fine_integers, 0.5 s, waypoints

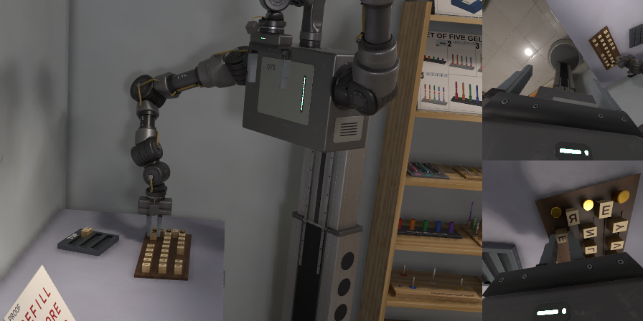R 280 -414 785, 0 0 -100, -81 59 0, 21. L 299 105 1378, 0 0 -100, 0 -100 0, 110. Camera 1383 1297 1562, -63 -74 -24, -77 63 8
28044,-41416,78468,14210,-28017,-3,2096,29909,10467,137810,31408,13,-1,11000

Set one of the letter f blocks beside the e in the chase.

28587,-41580,81346,14100,-28080,-9,0,29878,10504,137870,31407,19,0,11000
